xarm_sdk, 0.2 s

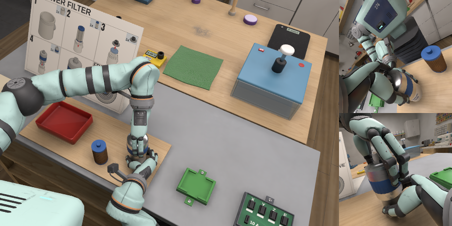R 489 65 29, 49 69 -53, 81 -58 0, 44, tips 14 10 104, 19 67 105, 4 68 105. L 490 68 93, 0 -1 -100, 85 53 0, 53, tips 14 -8 105, 17 -73 106, 3 -73 105. Base. Camera 126 -155 778, 58 22 -78, 47 -88 10
right.set_servo_cartesian([488.8, 64.5, 29.2, -179.7, -58.1, 54.1])
right.set_gripper_position(468)
right.move_thumb(13.7, 10.5, 104.4)
right.move_index(18.6, 66.9, 105.2)
right.move_middle(4.0, 68.0, 105.3)
left.set_servo_cartesian([490.0, 67.8, 92.5, -179.8, 0.3, 122.3])
left.set_gripper_position(555)
left.move_thumb(13.5, -7.7, 104.9)
left.move_index(17.4, -73.0, 105.6)
left.move_middle(3.2, -73.0, 105.2)
base.move(0.0, 0.0, 0.0)

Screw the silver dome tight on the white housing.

right.set_servo_cartesian([489.2, 64.1, 26.5, -179.5, -58.0, 54.0])
right.set_gripper_position(311)
right.move_thumb(14.2, 44.1, 94.5)
right.move_index(16.9, 44.8, 99.9)
right.move_middle(3.9, 57.6, 103.6)
left.set_servo_cartesian([489.9, 67.0, 92.1, -180.2, 0.1, 94.3])
left.set_gripper_position(395)
left.move_thumb(14.6, -39.5, 98.0)
left.move_index(17.4, -50.2, 102.6)
left.move_middle(3.9, -59.2, 103.3)
base.move(0.1, -0.1, 0.0)
